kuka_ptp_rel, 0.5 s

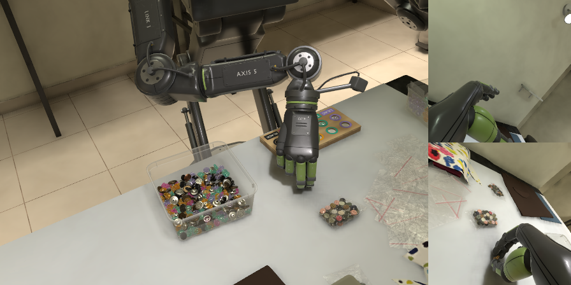R joints 52 11 -69 89 14 -100 88, 521 -30 16, 1 -1 -100, 89 -45 1, 6, tips 15 36 123, 23 57 125, 7 57 125, -10 41 60, -21 40 55. L joints 38 39 -16 120 46 -44 89, 544 132 390, 38 -92 -11, -91 -35 -22, 96, tips 15 12 123, 21 -106 124, 4 -106 125, -13 -107 122, -28 -104 102. Torso joints 342. Camera 1066 -311 602, -77 15 -62, 26 96 -9

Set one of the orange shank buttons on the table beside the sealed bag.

R: PTP_REL {A1 -0.04, A2 0.22, A3 0.07, A4 0.11, A5 0.02, A6 0.09, A7 -0.09}
R: GRIP(3.5)
